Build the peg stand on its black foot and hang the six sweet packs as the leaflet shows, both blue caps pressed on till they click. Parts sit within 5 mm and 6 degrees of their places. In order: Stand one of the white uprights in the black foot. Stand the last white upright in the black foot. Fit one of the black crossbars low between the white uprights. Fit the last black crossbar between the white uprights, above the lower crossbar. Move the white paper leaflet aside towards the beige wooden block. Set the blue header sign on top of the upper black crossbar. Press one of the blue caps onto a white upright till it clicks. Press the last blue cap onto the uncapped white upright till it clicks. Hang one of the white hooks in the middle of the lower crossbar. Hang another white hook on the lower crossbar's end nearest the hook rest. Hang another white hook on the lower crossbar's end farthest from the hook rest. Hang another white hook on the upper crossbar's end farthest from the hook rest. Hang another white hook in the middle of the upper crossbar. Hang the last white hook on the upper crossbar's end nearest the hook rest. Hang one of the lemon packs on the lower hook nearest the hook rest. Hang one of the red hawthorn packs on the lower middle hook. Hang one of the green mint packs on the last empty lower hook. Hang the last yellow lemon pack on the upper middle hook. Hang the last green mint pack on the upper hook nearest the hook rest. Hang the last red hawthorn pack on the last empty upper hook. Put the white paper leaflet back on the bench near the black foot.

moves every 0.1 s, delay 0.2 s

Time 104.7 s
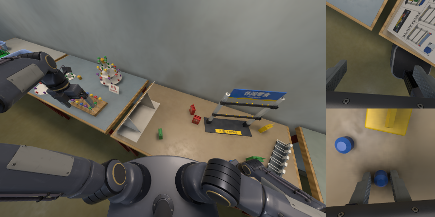C555 R610707268500600499541499409032e624594214 L399610333500600500600500500110e421534260 E500554

hold
hold
hold
hold
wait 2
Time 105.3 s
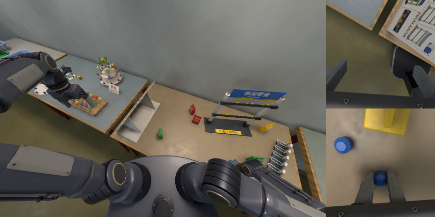C555 R610707268500600499541499409021e624594214 L399610333500600500600500500110e421534260 E500554

hold
R500495500
R499490500
R499482501e495479503
R500473505e493469507
R500463515500501500500e493462514
R499457525501503500500e492460520
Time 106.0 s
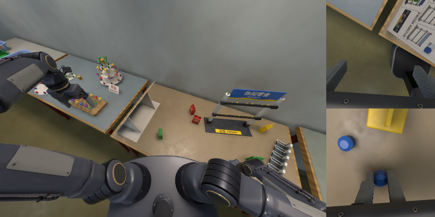C555 R610703269500600499541499409021e622590214 L399610333500600500600500500110e421534260 E500554

R499451534501504500500e490459524
R499449539500504500500e490463525
R499448541500504500500e489468523
R499448542500505500500e489473521
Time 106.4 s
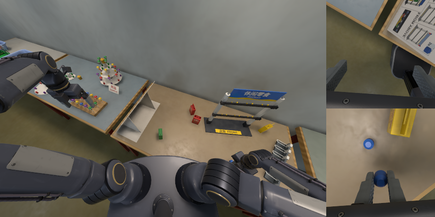C555 R610686278500600500538500408021e619573222 L399610333500600500600500500110e421534260 E500554

R498449541500505500500e490478518
R497449541501505501500e491481518
R495450541501505501500e493483520
R492452541501505500500e494485523
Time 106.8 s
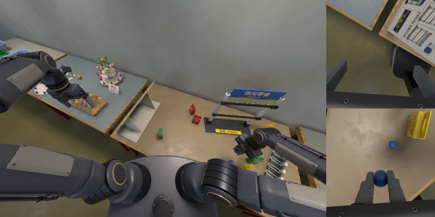C555 R610665295501600499532499405021e614561231 L399610333500600500600500500110e421534260 E500554

R487454542500505500500e494486527
R482455542500506500500e493486530
R478457543500506500500e492487533
R475458542501506500500e492489534
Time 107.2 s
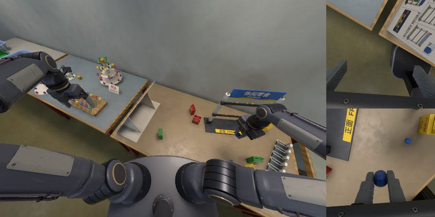C555 R607648309500600500527500404021e611555240 L399610333500600500600500500110e421535260 E500554

R471461541501506500500e494494535
R470462542501507500500e498498539
R475465543500508500500e502505542
R482467544500509500500
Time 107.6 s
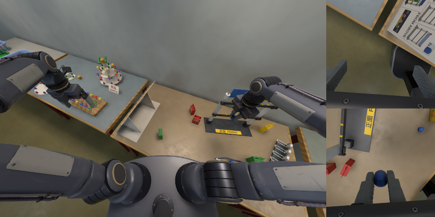C555 R596628329500600500517500401021e608550254 L399610333500600500600500500110e421534259 E500554

R496472546501511500500
R510477545501512500500
R518484539501512500500
R519489531501510500500e505519530
